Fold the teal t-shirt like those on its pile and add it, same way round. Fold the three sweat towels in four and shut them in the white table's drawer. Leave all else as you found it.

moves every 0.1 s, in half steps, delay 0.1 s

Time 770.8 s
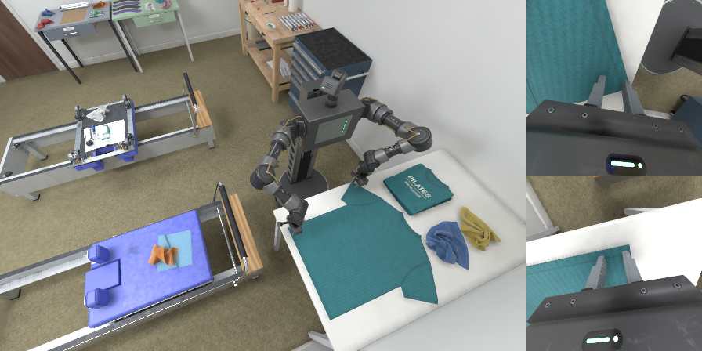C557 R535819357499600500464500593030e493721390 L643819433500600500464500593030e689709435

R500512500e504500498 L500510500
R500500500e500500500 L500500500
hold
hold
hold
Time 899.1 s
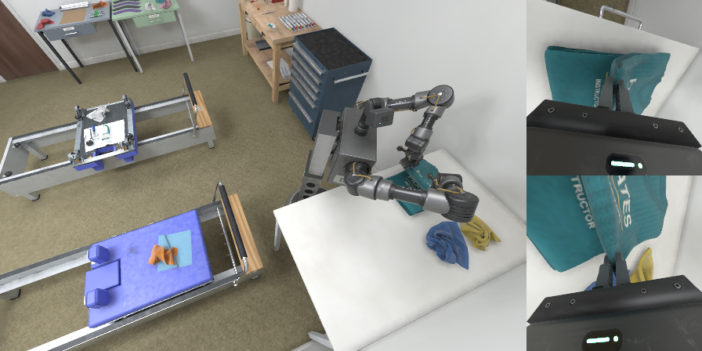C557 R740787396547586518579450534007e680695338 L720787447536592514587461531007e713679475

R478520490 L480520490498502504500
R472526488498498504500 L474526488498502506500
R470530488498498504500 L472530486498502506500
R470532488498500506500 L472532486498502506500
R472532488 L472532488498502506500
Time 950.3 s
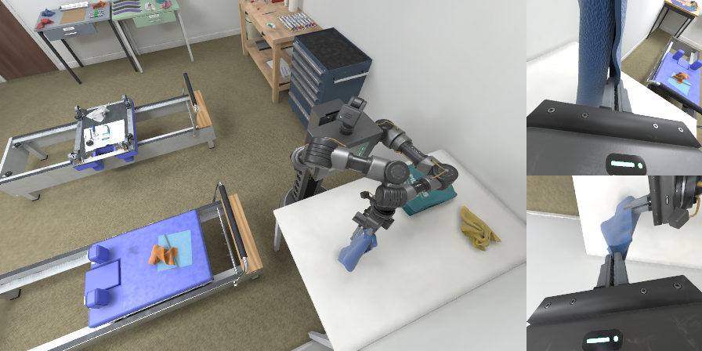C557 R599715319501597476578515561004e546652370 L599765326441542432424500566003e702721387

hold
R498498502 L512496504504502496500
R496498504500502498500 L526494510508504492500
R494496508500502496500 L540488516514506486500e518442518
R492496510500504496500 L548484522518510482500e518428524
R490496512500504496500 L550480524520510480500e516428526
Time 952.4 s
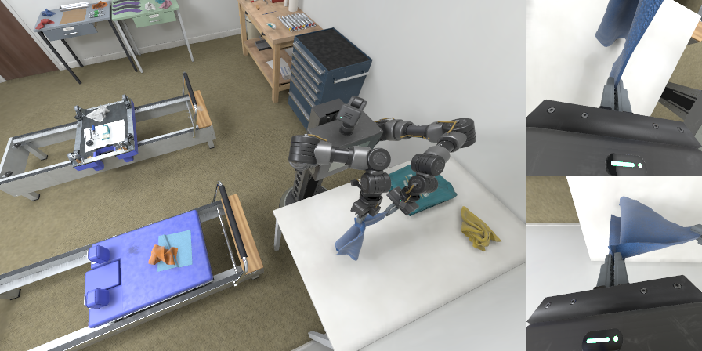C557 R592714331504597476584510554004e531651372 L634737349474596486453500588003e696670408

R488504526500504498500 L508446532512512476500
R488504530 L504444534510510478500
R488508534502504500500 L502444534508510480500
R488510534 L500446532508508480500
R490508528 L500456528508506484500
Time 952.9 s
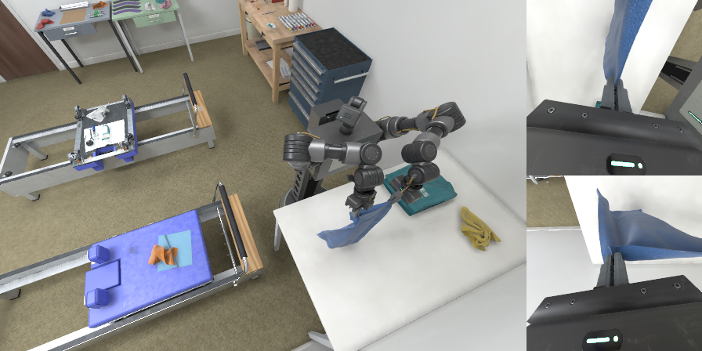C557 R588716339504597476585509551004e526651374 L635723357493600496461501592003e677657416

R492504520 L498468522506504488500
R496502512 L500484512502504494500
L502494502
R502500500500502500500
hold
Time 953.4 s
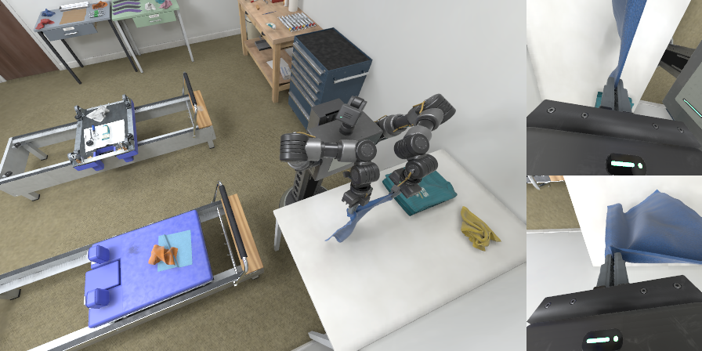C557 R587717343505597476585508551004e523651375 L635717361500600500464500593003e666652421

hold
hold
hold
hold
hold
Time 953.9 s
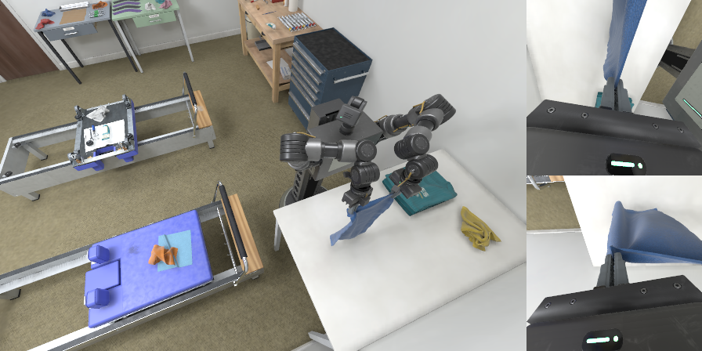C557 R587717342505597476586508551004e523651375 L635717361500600500464500593003e666652421

hold
hold
hold
hold
hold
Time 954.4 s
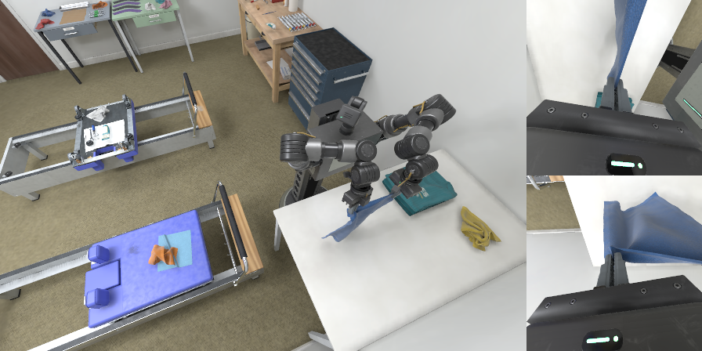C557 R587717342505597476586508551004e523651375 L635717361500600500464500593003e666652421

hold
hold
hold
hold
R500500500
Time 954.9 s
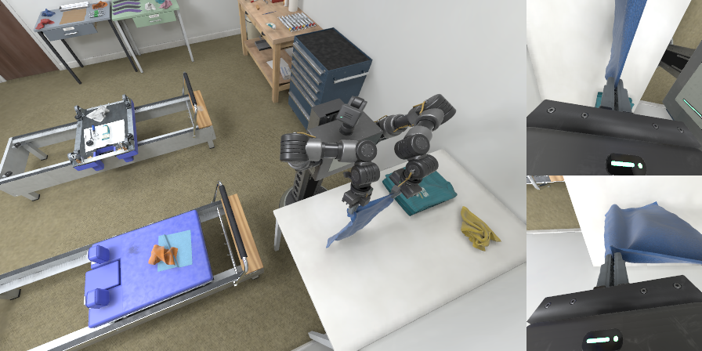C557 R587717342505597476586508551004e523651375 L635717361500600500464500593003e666652421

hold
hold
hold
hold
hold
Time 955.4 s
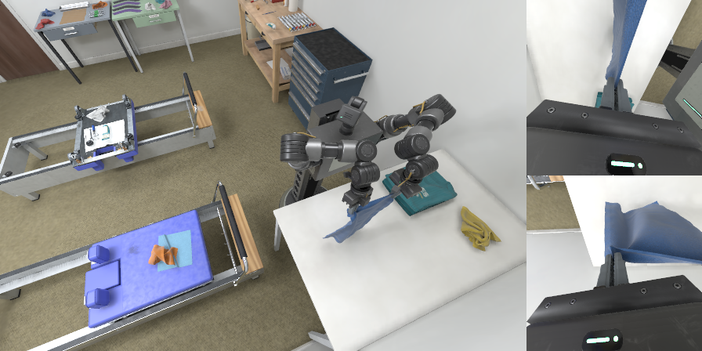C557 R587717342505597476586508551004e523651375 L635717361500600500464500593003e666652421

hold
hold
hold
hold
hold
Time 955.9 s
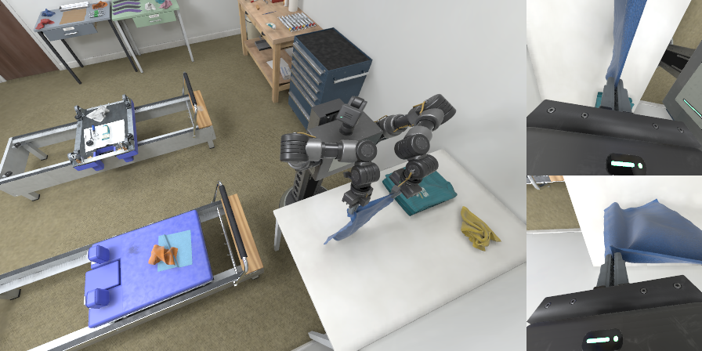C557 R587717342505597476586508551004e523651375 L635717361500600500464500593003e666652421

hold
hold
hold
hold
hold
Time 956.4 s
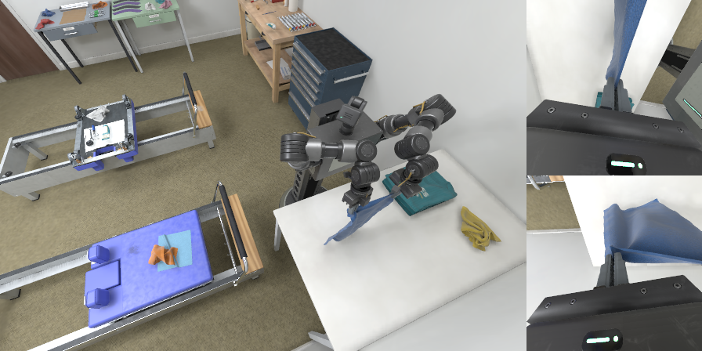C557 R587717342505597476586508551004e523651375 L635717361500600500464500593003e666652421

hold
hold
hold
hold
hold
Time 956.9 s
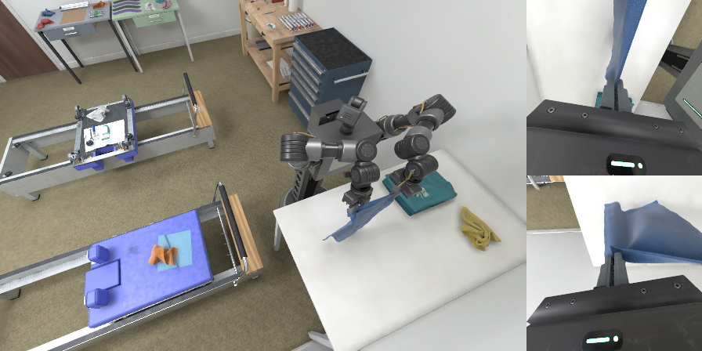C557 R587717342505597476586508551004e523651375 L635717361500600500464500593003e666652421

hold
hold
hold
hold
hold
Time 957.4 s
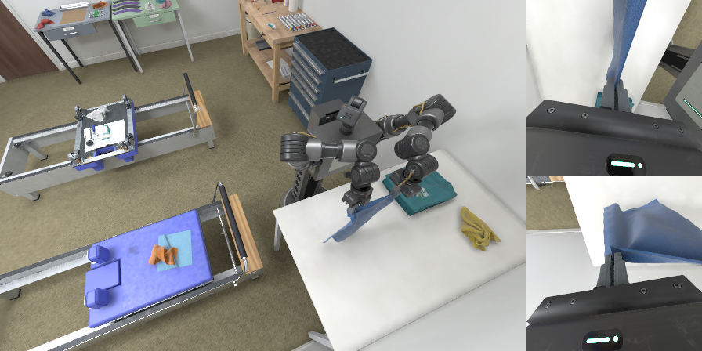C557 R587717342505597476586508551004e523651375 L635717361500600500464500593003e666652421

hold
hold
hold
hold
hold
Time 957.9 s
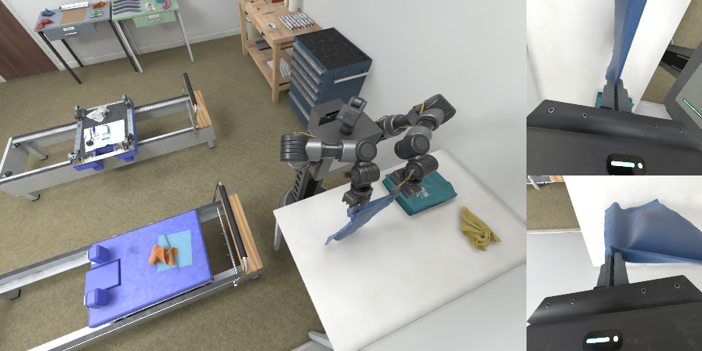C557 R587717342505597476586508551004e523651375 L635717361500600500464500593003e666652421

hold
hold
hold
hold
hold
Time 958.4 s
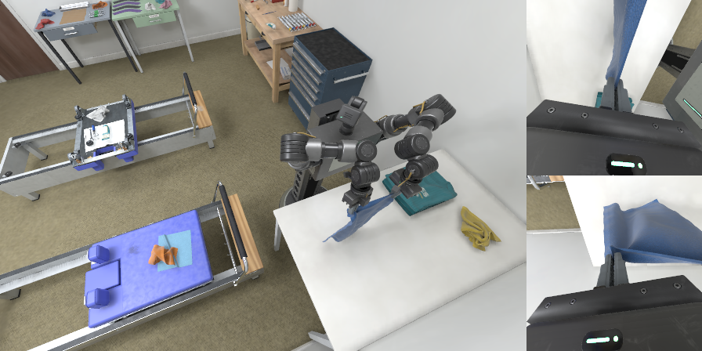C557 R587717342505597476586508551004e523651375 L635717361500600500464500593003e666652421

hold
hold
hold
hold
hold
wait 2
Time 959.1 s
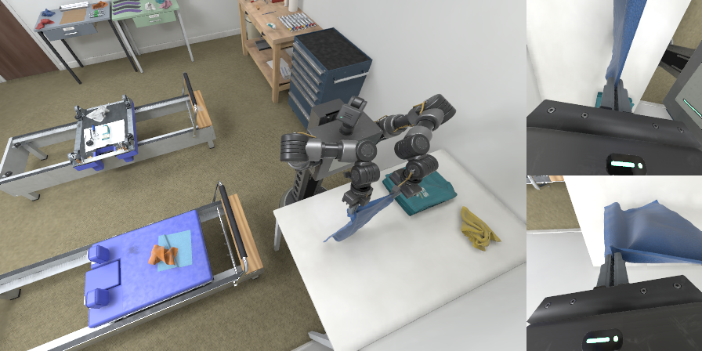C557 R587717342505597476586508551004e523651375 L635717361500600500464500593003e666652421

R502510498 L502508498
R504522494 L502520496
R506538488 L506534490
R508546482 L508542484502500500500
R510550478e506518472 L510544478
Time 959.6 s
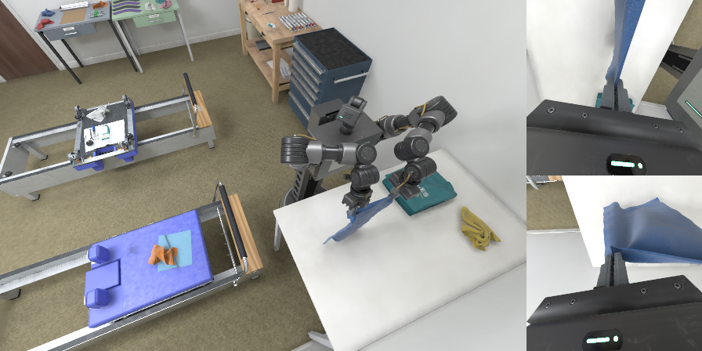C557 R588721341504597476586509551004e523653372 L636721360500600500464500593003e668653419

R510548474e510516474 L510542474
R510544472 L510540472
R512542468 L512538468
R512540466 L514538466
R514542464 L514540464
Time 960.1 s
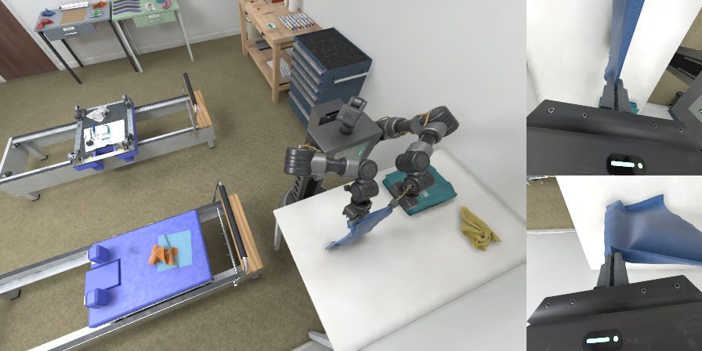C557 R591733334504597476586508551004e527658364 L638732353500600500463500593003e670659411

R514542464 L514540466
R512540466 L514538466
R512540466 L514538466
R512540466 L514538466
R512540466e518520478 L514538466
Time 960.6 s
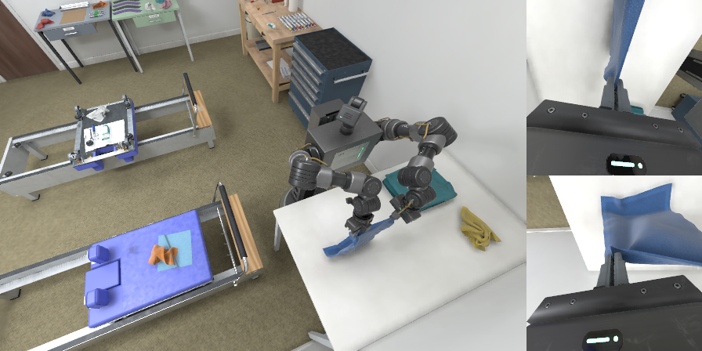C557 R594744325504597476586508551004e532664356 L642742344500600501463499593003e669666404

R514538464e518518480 L514538466
R512530470 L510530472
R508522480 L508522480
R502510490 L506510490
R500502498 L502502498
